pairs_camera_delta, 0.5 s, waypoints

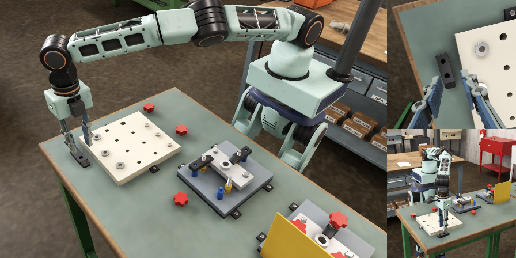R -325 38 877, -6 75 66, 72 -42 55, 34. Base. Camera 1543, 7 -76 -65

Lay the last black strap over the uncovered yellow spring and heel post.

position x=-12 y=+1 z=+0 rotation rx=-0.4 ry=-0.4 rz=+0.5 | base forward=+0 left=+0 turn_left=+0.0
